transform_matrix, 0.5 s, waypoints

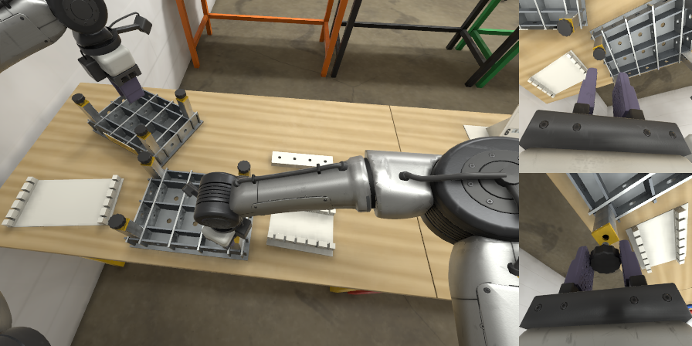R 327 141 193, 0 0 -100, 100 -6 0, 37. L 484 451 362, 0 0 -100, -30 -95 0, 24. Base. Head 23 60. Camera 221 26 705, 46 19 -87, 39 -92 0
right matrix: 0.059 0.998 -0.001 0.327 0.998 -0.059 -0.002 0.141 -0.002 -0.001 -1.000 0.193; gripper: 0.037
left matrix: 0.954 -0.299 0.002 0.484 -0.299 -0.954 0.001 0.451 0.001 -0.001 -1.000 0.362; gripper: 0.024
base: 0.000 0.000 0.000
head: 0.401 1.051

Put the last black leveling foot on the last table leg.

right matrix: 0.059 0.998 0.000 0.327 0.998 -0.059 -0.001 0.141 -0.001 0.000 -1.000 0.171; gripper: 0.000
left matrix: 0.954 -0.299 0.001 0.484 -0.299 -0.954 0.001 0.451 0.001 -0.001 -1.000 0.362
